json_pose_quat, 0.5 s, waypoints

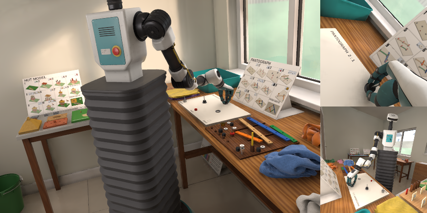R 582 -305 35, 2 -2 -100, 89 -45 2, 14, tips 15 32 124, 24 61 125, 6 61 125, -10 43 56, -22 42 51. Base. Camera -1037 -737 634, 82 46 -34, 45 -89 -12
{"arm": {"position": [0.582, -0.305, 0.035], "rotation": [0.014, 0.851, 0.526, 0.001], "gripper": 0.014, "thumb": [0.015, 0.032, 0.124], "index": [0.024, 0.061, 0.125], "middle": [0.006, 0.061, 0.125], "ring": [-0.010, 0.043, 0.056], "little": [-0.022, 0.042, 0.051]}, "base": [0.000, 0.000, 0.000]}

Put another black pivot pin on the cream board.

{"arm": {"position": [0.582, -0.305, 0.038], "rotation": [0.013, 0.851, 0.526, 0.001], "gripper": 0.025, "thumb": [0.015, 0.027, 0.124], "index": [0.024, 0.067, 0.125], "middle": [0.006, 0.066, 0.125], "ring": [-0.011, 0.043, 0.056], "little": [-0.021, 0.041, 0.051]}}
